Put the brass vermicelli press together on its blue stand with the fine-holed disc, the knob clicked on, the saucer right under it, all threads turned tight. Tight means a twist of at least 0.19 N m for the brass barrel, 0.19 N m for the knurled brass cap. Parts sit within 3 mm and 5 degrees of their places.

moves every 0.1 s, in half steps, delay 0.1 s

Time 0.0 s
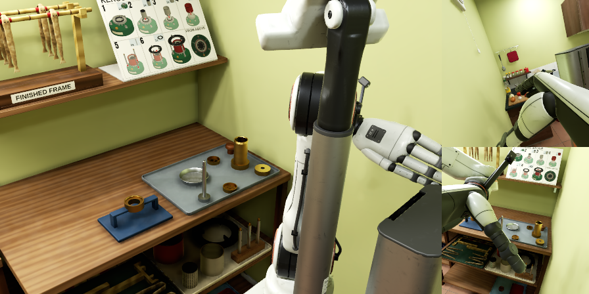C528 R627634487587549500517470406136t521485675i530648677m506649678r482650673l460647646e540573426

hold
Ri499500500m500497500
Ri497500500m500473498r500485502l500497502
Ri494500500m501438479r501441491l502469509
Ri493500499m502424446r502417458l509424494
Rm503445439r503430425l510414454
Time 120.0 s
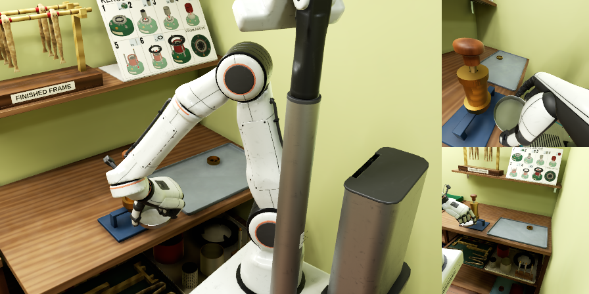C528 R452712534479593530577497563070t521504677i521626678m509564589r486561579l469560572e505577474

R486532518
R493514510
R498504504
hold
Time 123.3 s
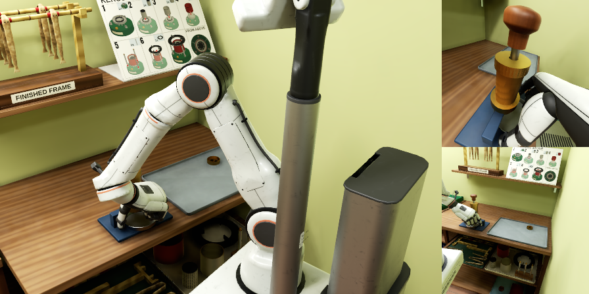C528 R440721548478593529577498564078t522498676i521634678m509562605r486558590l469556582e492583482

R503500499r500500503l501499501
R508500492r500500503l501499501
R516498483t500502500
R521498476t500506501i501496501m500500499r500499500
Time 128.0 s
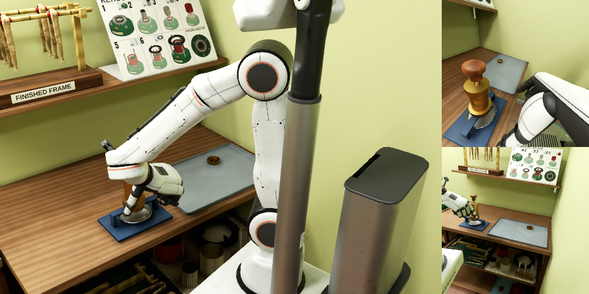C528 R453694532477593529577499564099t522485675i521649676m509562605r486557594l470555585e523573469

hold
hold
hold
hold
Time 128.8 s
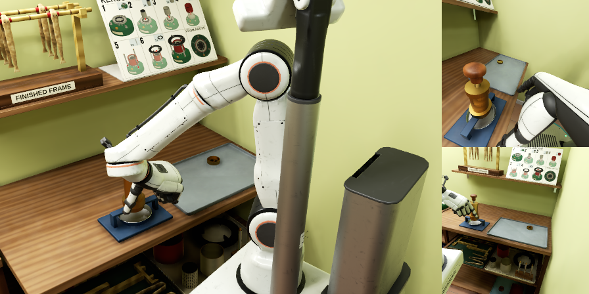C528 R453694532478593529577498564099t522485675i521649676m509562605r486557594l470555585e523573469

hold
hold
hold
hold
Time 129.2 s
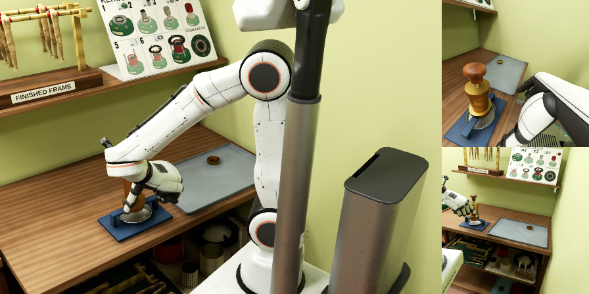C528 R453694532478593529577498564099t522485675i521649676m509562606r486557594l470555585e523573469

done
